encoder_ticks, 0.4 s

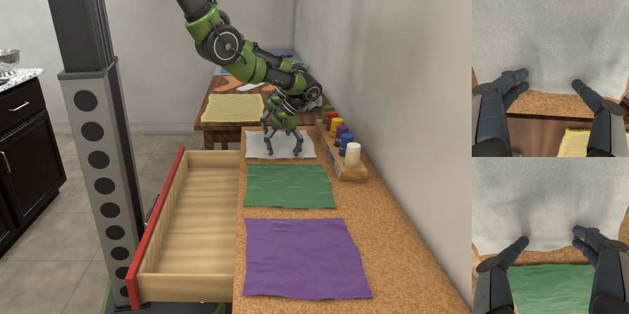R joints -20 24 45 19 -103 28, 478 -44 842, 2 0 -100, 99 -17 2, 69, tips 0 -43 146, 12 42 147, -12 43 147. L joints -9 26 39 0 -105 0, 503 152 837, 0 0 -100, -99 17 0, 68, tips 0 43 146, 12 -42 146, -12 -41 147. Torso joints 815. Base. Camera 181 -1101 1369, 11 89 -45, 99 -13 -2
1824,2317,2558,2259,878,2367,69,0,-43,146,12,42,147,-12,43,147,1941,2347,2495,2045,851,2045,68,0,43,146,12,-42,146,-12,-41,147,815,0,0,2048

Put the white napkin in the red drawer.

1818,2303,2572,2263,878,2373,68,0,-43,146,12,42,147,-12,42,147,1941,2347,2492,2045,857,2044,69,0,44,146,12,-42,147,-12,-43,147,815,0,0,2048
